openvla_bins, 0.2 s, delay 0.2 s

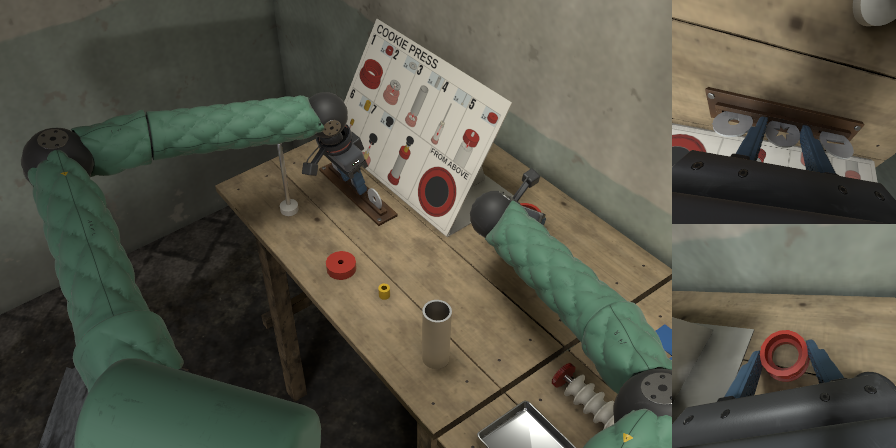R 383 -17 1549, 47 -1 88, 83 35 -44, 60. L 38 -92 1644, 28 58 76, -56 -55 62, 46. Base. Camera 1117, -7 -72 -69

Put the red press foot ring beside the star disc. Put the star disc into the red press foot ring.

128 124 125 128 128 128 117 128 128 128 128 128 128 95 128 128 128
